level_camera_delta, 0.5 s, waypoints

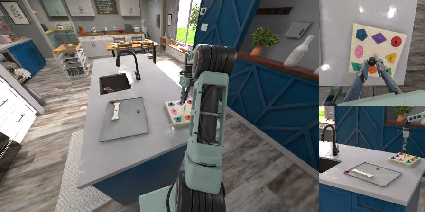R 185 476 637, 0 100 0, 79 0 61, 24. Base. Head -16 41. Camera 629, 0 65 76, 100 0 0

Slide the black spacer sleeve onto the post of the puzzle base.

R520514502500501500476 B500500500
